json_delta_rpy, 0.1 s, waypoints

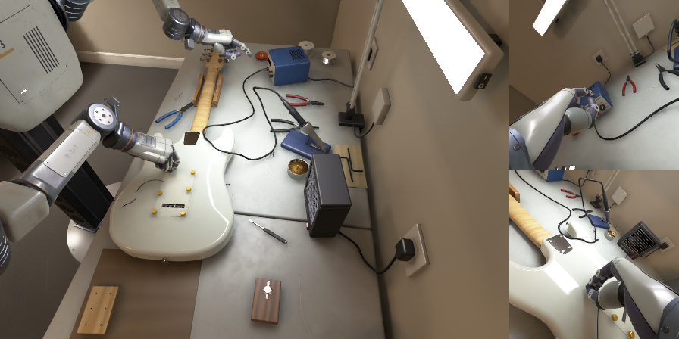R 401 -7 86, 0 1 -100, 88 47 0, 0, tips 18 44 122, 24 52 125, 6 58 127, -10 43 56, -22 42 51. L 429 466 137, 32 19 -93, -79 -48 -37, 0, tips 33 -78 94, 29 -110 121, 5 -40 64, -10 -37 59, -22 -37 54. Base. Camera 791 -405 716, -19 58 -79, 95 31 0

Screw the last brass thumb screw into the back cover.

{"right": {"position": {"x": 1.8, "y": -6.3, "z": -2.4}, "rotation": {"roll": -0.6, "pitch": 0.0, "yaw": -32.2}, "grip": 0.01, "thumb": {"thumb_x": -1.2, "thumb_y": 5.6, "thumb_z": -2.3}, "index": {"index_x": -2.0, "index_y": -7.0, "index_z": -2.9}, "middle": {"middle_x": -0.4, "middle_y": -9.8, "middle_z": -4.5}, "ring": {"ring_x": -0.9, "ring_y": -0.2, "ring_z": 0.0}, "little": {"little_x": 0.7, "little_y": -1.0, "little_z": 1.1}}, "left": {"position": {"x": 1.2, "y": -1.1, "z": 0.8}, "rotation": {"roll": -0.1, "pitch": -0.1, "yaw": 0.0}, "thumb": {"thumb_x": 0.3, "thumb_y": -0.2, "thumb_z": 0.3}, "index": {"index_x": -0.1, "index_y": -0.4, "index_z": -0.3}, "middle": {"middle_x": 0.0, "middle_y": 0.0, "middle_z": -0.1}, "ring": {"ring_x": -0.1, "ring_y": -0.1, "ring_z": -0.1}, "little": {"little_x": 0.2, "little_y": 0.1, "little_z": 0.3}}, "base": {"forward": 0.0, "left": -0.2, "turn_left": 0.0}}
